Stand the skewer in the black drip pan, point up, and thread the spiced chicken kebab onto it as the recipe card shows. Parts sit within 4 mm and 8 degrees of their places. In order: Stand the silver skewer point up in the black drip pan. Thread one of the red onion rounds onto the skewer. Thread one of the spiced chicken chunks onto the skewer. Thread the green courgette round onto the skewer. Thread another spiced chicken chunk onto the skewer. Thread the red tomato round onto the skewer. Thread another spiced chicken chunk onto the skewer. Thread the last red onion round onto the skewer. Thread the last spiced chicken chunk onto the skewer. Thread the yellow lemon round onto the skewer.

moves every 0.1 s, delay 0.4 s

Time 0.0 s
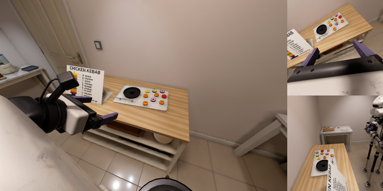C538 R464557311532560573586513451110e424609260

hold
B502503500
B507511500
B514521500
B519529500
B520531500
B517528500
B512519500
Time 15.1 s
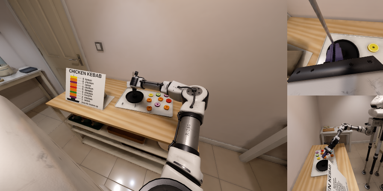C538 R477616433483561577598504518004e549560325

hold
hold
hold
R501501500
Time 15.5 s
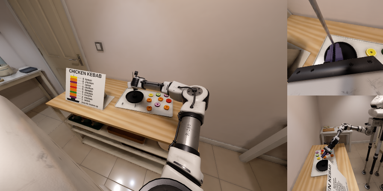C538 R478616434482559578597499522004e550560325

R501503500
R502505500
R501506500
R501506500
R500506500
R500506500
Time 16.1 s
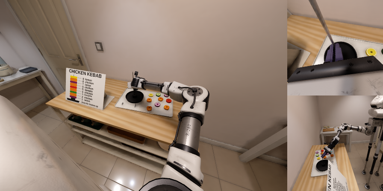C538 R478616434482559578598500522004e550560325

R500506500
R500505500
R500505500
R500505500e498499501
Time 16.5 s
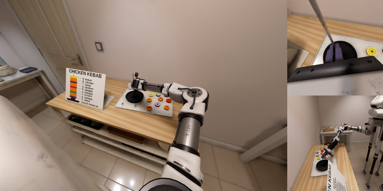C538 R478619434482559578598500522004e550562325

R500506500e499499500
R500505500e499502501
R500506500
R500505500
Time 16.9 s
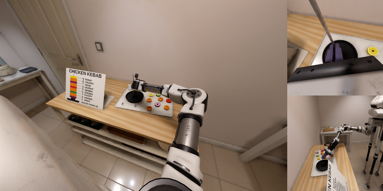C538 R478621434482559578598500522004e550563326

R500506500
R500506500
R500506500
R500505500
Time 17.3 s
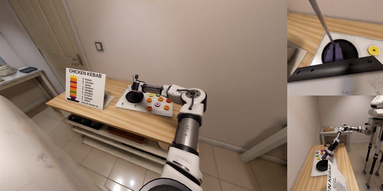C538 R478623434482559579598500522004e550564326

R500505500
R500505500
hold
R500502500
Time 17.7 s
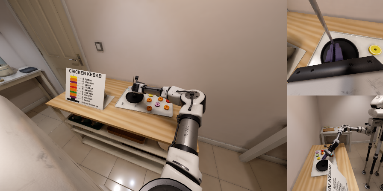C538 R478626434482559578598500522004e550565326

hold
hold
R500500500
hold
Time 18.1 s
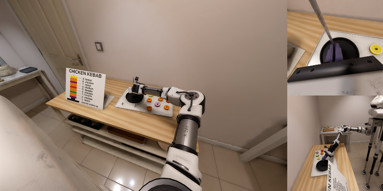C538 R478627434482559579598500522004e550567327

hold
hold
R500500500500500500517
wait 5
R500499499500500500540
R502496492500500500540
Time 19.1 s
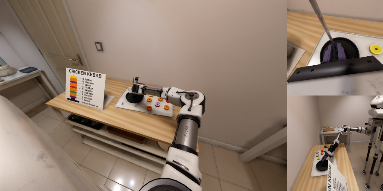C538 R478627434482559579598500522021e550567326

R505492485500500500527
R509489480
R514489481
R520494488499502500500
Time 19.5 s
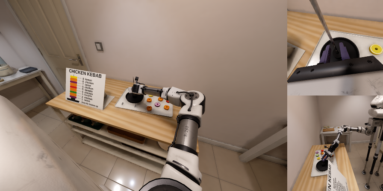C538 R478627434482559579598500522035e550567326

R528500496499504500500
R539506502499505500500
R549509506499506500500
R554510507499506500500
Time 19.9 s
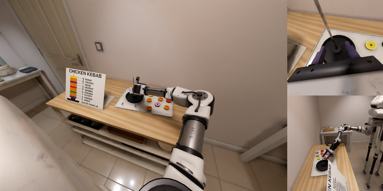C538 R481624428482559579598500522062e556563322

R555510507499506500500
R556511507498507500500
R556510508499507500500e512499489
R555510507499507500500e511498489
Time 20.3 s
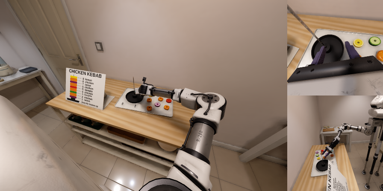C538 R497624427488560579599500515062e563563317

R555510507499506499500e510500490
R556510507499506499500e509504492
R555510507499507500500
R552509507499507500500
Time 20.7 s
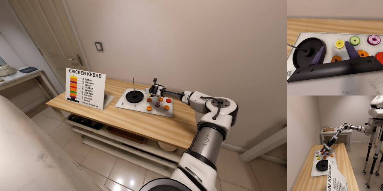C538 R519629429495562579600500506062e569564312

R546508506499506500500
R534506504499504500500
R522504502
R511502501500501499500
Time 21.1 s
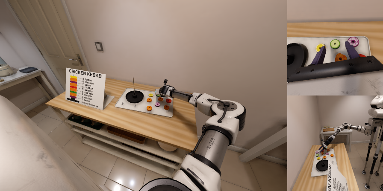C538 R541633432502563578600500497062e573565308

R505501501
R501500501500501500500
hold
hold
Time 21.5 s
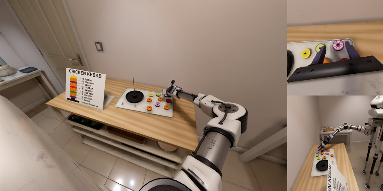C538 R556636434506564577600500492062e574566307

hold
hold
R500509505
R500517511
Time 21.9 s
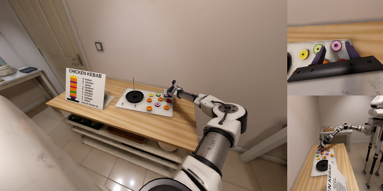C538 R557636434507564577600500491062e574566308

R500523515
R500522514
R501519511
R501514508
R500507505
hold
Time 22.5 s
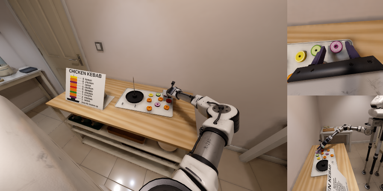C538 R557641438507564577600500491062e572571311

hold
R500500500500500500482
hold
hold
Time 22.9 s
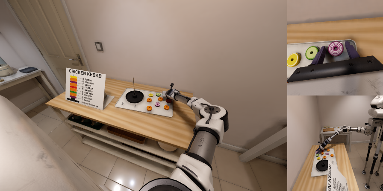C538 R557647441507564576600500491062e569576314

hold
hold
hold
hold
R501500500500500500495
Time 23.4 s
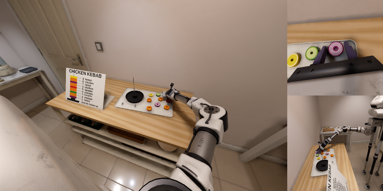C538 R557647441507564577600500491049e569576314

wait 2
R500500500
hold
R499495500
R499485500
R496475499
R491468497
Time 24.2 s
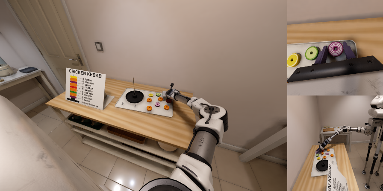C538 R557647441507564577600500491048e569576314

R480466495
R469467492e498473497
R459468489
R454468488
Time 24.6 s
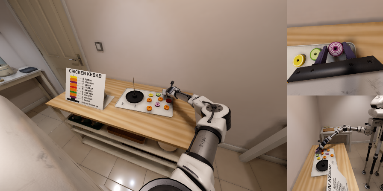C538 R556641441507564577600500491048e569572314

R452468487
R452468487
R452468487
R452467487
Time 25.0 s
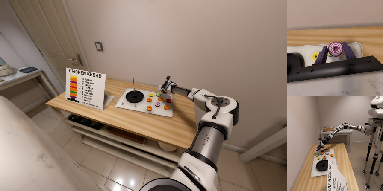C538 R544627438508564577600499491048e569562312

R452467487e489489505
R452467488e490498507
R453468488e489500509
R452467488e486500511
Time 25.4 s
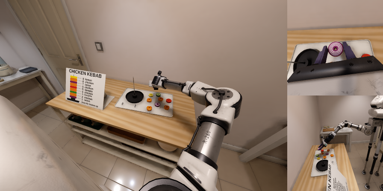C538 R524614433508564577600499491048e565553313

R453467487e484500512
R455469488
R463475490e481494510
R474482493e488502508
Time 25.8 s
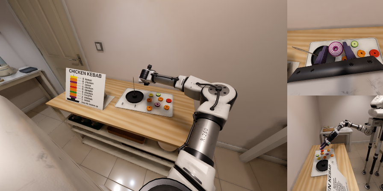C538 R505600427508564577600499491048e560551315

R486490496e494509507
R493495499
hold
hold
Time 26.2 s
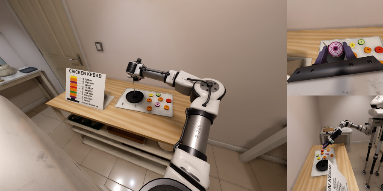C538 R488589423508564577600499491048e553549320

hold
hold
hold
hold
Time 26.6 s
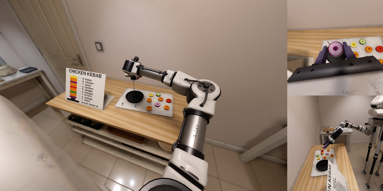C538 R485587422508564577600499491048e552551322

R495498508
R490496518
R486496525
R486497527
R489502521
R492508513
R496513506
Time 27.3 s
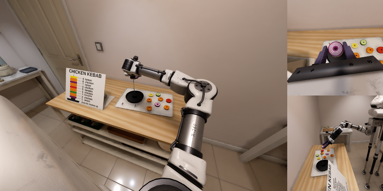C538 R484586426508564576600499491048e548551324

R499516502
R501522500
R501528500e503510501
R500539501e503515502
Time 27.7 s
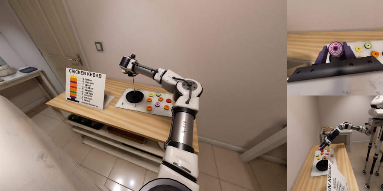C538 R479587434508564576600499491048e540554328

R500548501e502522504
R500555500e502526504
R500556500
R500554500
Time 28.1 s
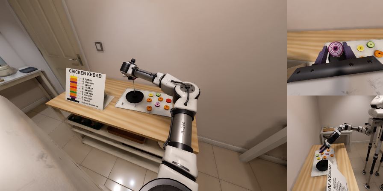C538 R479594435508564577600499491048e541558329

R499551500
R500542500
R500531499
R500520500
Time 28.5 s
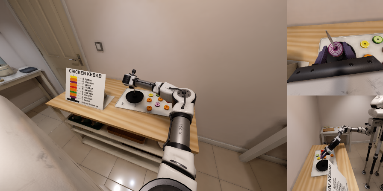C538 R479616435508564577600499491048e541568330

R500514500500500500514
hold
R500502500
hold
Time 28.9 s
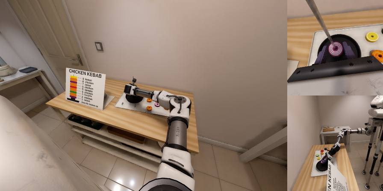C538 R479634435508564577600499491048e541578331

hold
hold
hold
hold
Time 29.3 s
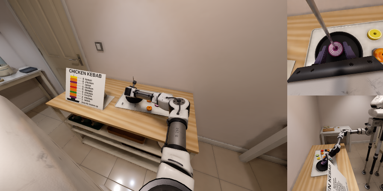C538 R479637435508564577600499491057e540580332

R499496493e505492498
R499491485
R501487480
R504488479
R510492482499499500500
R517496485499497500500
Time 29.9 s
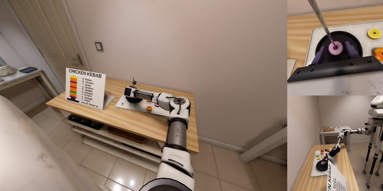C538 R478636433508564577600499491062e541579331

R526500488499497500500
R534503489499496500500
R543506488499496500500
R548507486498495500500
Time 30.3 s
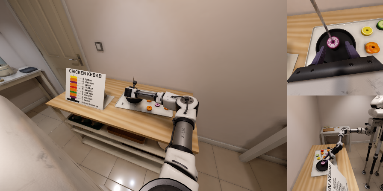C538 R481632425507564577600499492062e547575329

R548507486498495500500e538494469
R544505487498495500500e532493471
R534504490499496500500e523493477
R522503494
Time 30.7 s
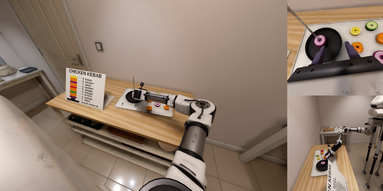C538 R496633420503565576600499497062e560574321

R511502497
hold
R502500499
hold
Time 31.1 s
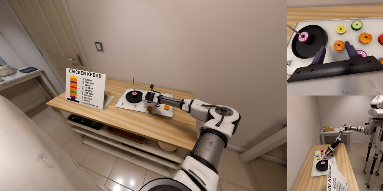C538 R511635415498566575600499504062e573572310

hold
R500500501500499500500
hold
R500500500
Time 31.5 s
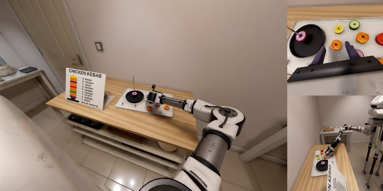C538 R513635414498566575600500504062e575571308

hold
hold
hold
R500509505
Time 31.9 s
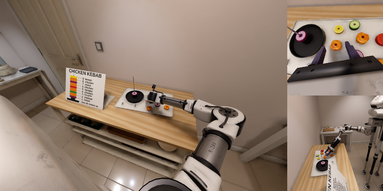C538 R513635415497566575600500505062e575571308

R499518511
R499524514
R499522513
R500519510
R500514508
R500508505
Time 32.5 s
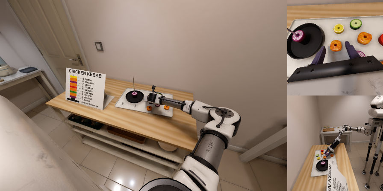C538 R513640417497567575600500504062e574573309

hold
hold
R500499500500500500478
hold
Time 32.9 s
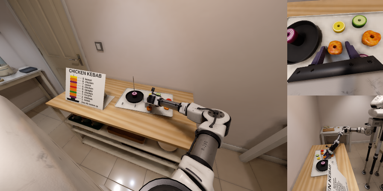C538 R513647421497567575600500505062e571579312

hold
hold
hold
hold
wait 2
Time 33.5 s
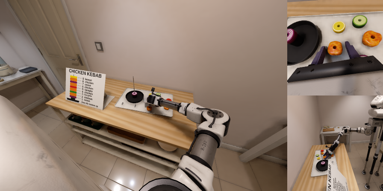C538 R513647421497566575600500505062e570579313

R500490500500500500495
R499478500
R495464500
R489456500
R482450501
